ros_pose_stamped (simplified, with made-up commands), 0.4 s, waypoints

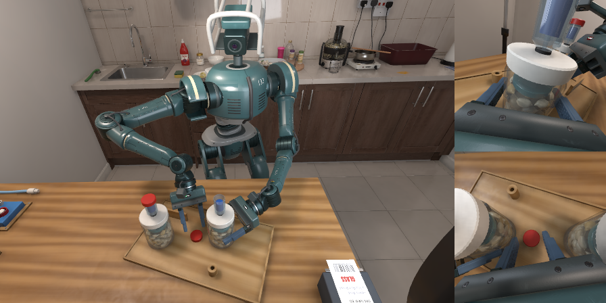R 445 -353 63, 53 -5 -85, -10 -100 -1, 48. L 492 -281 63, 11 -97 -20, -99 -11 0, 89. Base. Camera 933 -418 705, -75 30 -59, 39 92 -3
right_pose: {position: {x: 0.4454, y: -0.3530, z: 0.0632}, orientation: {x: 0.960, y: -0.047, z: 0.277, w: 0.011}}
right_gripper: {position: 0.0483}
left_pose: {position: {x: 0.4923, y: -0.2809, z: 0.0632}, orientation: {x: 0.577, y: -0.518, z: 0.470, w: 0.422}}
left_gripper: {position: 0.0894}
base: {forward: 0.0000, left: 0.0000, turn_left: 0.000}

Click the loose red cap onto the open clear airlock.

right_pose: {position: {x: 0.4548, y: -0.3524, z: 0.0252}, orientation: {x: 0.960, y: -0.047, z: 0.276, w: 0.011}}
left_pose: {position: {x: 0.4924, y: -0.2810, z: 0.0623}, orientation: {x: 0.578, y: -0.517, z: 0.469, w: 0.422}}
left_gripper: {position: 0.0840}
base: {forward: -0.0002, left: 0.0001, turn_left: 0.000}
